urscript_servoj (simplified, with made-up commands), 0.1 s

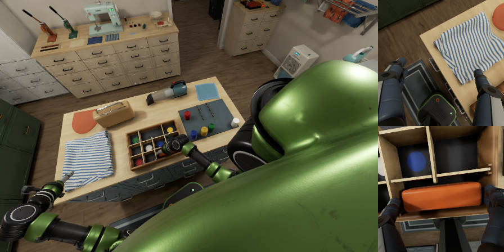R joints -14 -17 106 32 -59 106, 418 -101 57, 25 -6 -97, -28 -96 -1, 126, tips 0 -87 137, 12 86 139, -12 88 138. L joints 38 -6 124 40 -87 89, 466 434 245, 40 32 -86, 63 -77 1, 126, tips 0 75 145, 12 -74 147, -12 -74 147. Torso joints 818. Base. Head -34 60. Camera 89 -38 933, 41 -28 -87, -56 -83 0
right: servoj([-0.2508, -0.2947, 1.8494, 0.5637, -1.0298, 1.8492])
right: rq_move(0)
right: set_thumb([0.000, -0.087, 0.137])
right: set_index([0.012, 0.086, 0.139])
right: set_middle([-0.012, 0.088, 0.138])
left: servoj([0.6684, -0.1018, 2.1636, 0.6981, -1.5270, 1.5596])
left: rq_move(0)
left: set_thumb([0.000, 0.075, 0.145])
left: set_index([0.012, -0.074, 0.147])
left: set_middle([-0.012, -0.074, 0.147])
set_torso([0.818])
set_base([0.000, 0.000, 0.0000])
set_head([-0.5945, 1.0513])

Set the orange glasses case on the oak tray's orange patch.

right: servoj([-0.2508, -0.2970, 1.8753, 0.5566, -1.0500, 1.8634])
right: set_index([0.012, 0.088, 0.138])
right: set_middle([-0.012, 0.087, 0.138])
set_base([0.000, 0.000, 0.0002])
set_head([-0.5934, 1.0511])
